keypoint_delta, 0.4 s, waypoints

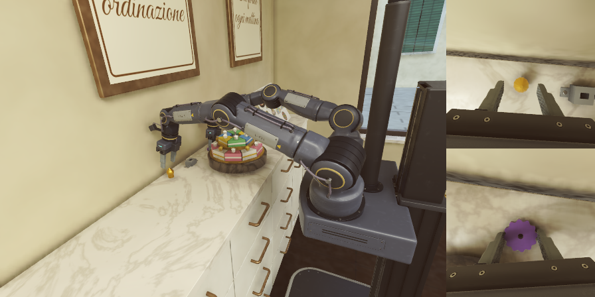R -104 500 1240, -14 99 4, 26 0 97, 55. L -283 441 952, -25 96 12, 47 1 88, 56. Base. Camera 516, -3 38 92, 100 8 0

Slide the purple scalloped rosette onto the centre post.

R548363437498499510505500493 B500500500
